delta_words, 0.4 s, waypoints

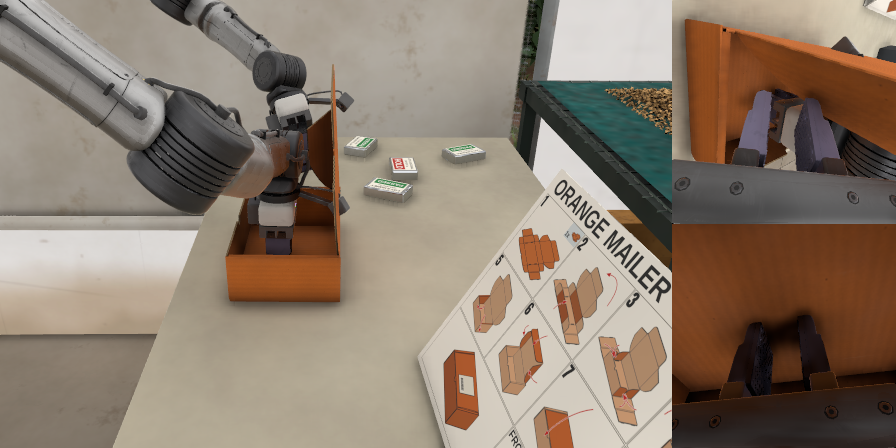R -91 524 923, -2 100 0, -1 0 -100, 25. L -47 403 1028, 30 71 -64, 0 -67 -74, 23. Base. Camera 539, 0 46 89, 100 -1 0

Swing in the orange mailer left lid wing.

R up 6 near 1 tipleft 1 close 1 L right 13 up 6 away 46 tipaway 2 cw 1 tipleft 1 open 1 B500500500
